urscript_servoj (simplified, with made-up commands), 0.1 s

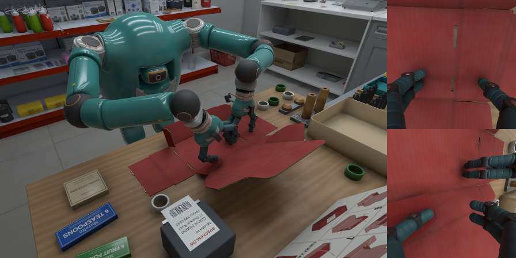R joints 96 46 -48 74 97 -78 -46, 615 -32 867, 0 56 -83, -2 83 56, 58, tips 0 -38 137, 12 37 139, -12 37 138. L joints 100 50 -61 93 83 -95 -26, 546 110 818, 2 -1 -100, 0 100 -1, 93, tips 0 55 145, 12 -52 146, -12 -57 147. Torso joints 366. Base. Camera 1023 -424 1335, -67 47 -58, 58 82 -2
right: servoj([1.6814, 0.7978, -0.8441, 1.2983, 1.6998, -1.3649, -0.8050])
right: rq_move(137)
right: set_thumb([0.000, -0.038, 0.137])
right: set_index([0.012, 0.037, 0.139])
right: set_middle([-0.012, 0.037, 0.138])
left: servoj([1.7456, 0.8771, -1.0687, 1.6240, 1.4419, -1.6594, -0.4600])
left: rq_move(67)
left: set_thumb([0.000, 0.055, 0.145])
left: set_index([0.012, -0.052, 0.146])
left: set_middle([-0.012, -0.057, 0.147])
set_torso([0.366])
set_base([0.000, 0.000, 0.0000])

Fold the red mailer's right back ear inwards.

right: servoj([1.6677, 0.8787, -0.8342, 1.4012, 1.7345, -1.3697, -0.7685])
right: rq_move(136)
left: servoj([1.7263, 0.8738, -1.0801, 1.6204, 1.4286, -1.6409, -0.4650])
left: rq_move(68)
left: set_thumb([0.000, 0.055, 0.146])
left: set_index([0.012, -0.053, 0.147])
left: set_middle([-0.012, -0.057, 0.146])
set_base([0.000, 0.000, 0.0001])
